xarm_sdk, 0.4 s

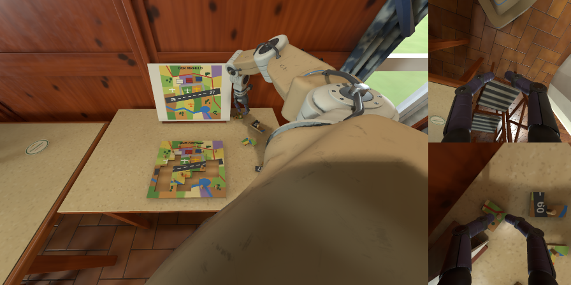R 358 -676 56, -5 -27 -96, -98 18 0, 18, tips 0 -18 146, 0 17 146. L 280 372 148, 0 0 -100, -87 49 0, 18, tips 0 17 146, 0 -17 146. Base. Head -51 52. Camera 67 -59 612, 39 -48 -79, -78 -63 0
right.set_servo_cartesian([357.8, -676.2, 56.3, 179.7, -15.8, -100.2])
right.set_gripper_position(123)
right.move_thumb(0.0, -17.8, 145.7)
right.move_index(0.0, 17.1, 146.2)
left.set_servo_cartesian([279.7, 371.9, 147.9, 179.9, -0.1, -119.5])
left.set_gripper_position(121)
left.move_thumb(0.0, 17.3, 145.8)
left.move_index(0.0, -17.3, 146.1)
base.move(0.0, 0.0, 0.0)
head.move(-51.0, 52.0)

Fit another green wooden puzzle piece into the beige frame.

right.set_servo_cartesian([358.8, -675.4, 55.2, 180.0, -16.0, -100.3])
right.set_gripper_position(122)
right.move_index(0.0, 16.4, 146.1)
left.set_servo_cartesian([279.5, 371.9, 148.0, 180.0, -0.2, -119.5])
left.move_thumb(0.0, 17.1, 145.9)
left.move_index(0.0, -17.2, 146.2)
head.move(-50.8, 52.0)
